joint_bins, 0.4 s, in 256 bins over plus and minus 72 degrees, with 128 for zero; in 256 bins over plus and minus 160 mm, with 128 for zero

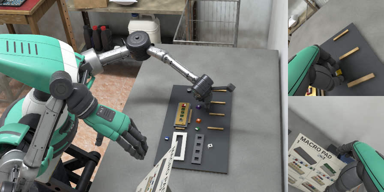R joints 138 54 -62 91 -92 114 -145, 469 -279 387, 0 0 -100, 100 0 0, 96, tips 15 -12 123, 21 106 124, 4 106 125, -13 107 122, -28 104 102. L joints 118 34 -107 74 76 -109 132, 616 286 24, 1 0 -100, 11 -99 0, 8, tips 16 -31 125, 16 -64 126, 7 -43 74, -10 -40 66, -21 -39 59. Torso joints 146. Base. Camera 743 -859 1077, -25 72 -65, 97 24 -10

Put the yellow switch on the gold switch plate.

128 128 128 128 128 128 128 255 128 128 128 128 128 128 128 128 128 128 128 128 128 128 128 128 128 128 128 128 128 128 0 129 123 127 129 133 127 128 127 127 128 128 128 128 128 127 128 128 128 128
